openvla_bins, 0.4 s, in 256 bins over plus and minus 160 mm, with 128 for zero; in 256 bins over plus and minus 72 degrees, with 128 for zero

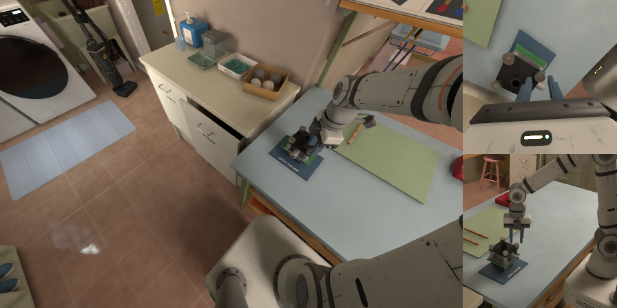R 283 -23 574, 0 53 85, -10 84 -53, 32. Base. Camera 626, 0 -53 -85

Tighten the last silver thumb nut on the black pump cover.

126 116 89 128 128 128 75 128 128 128
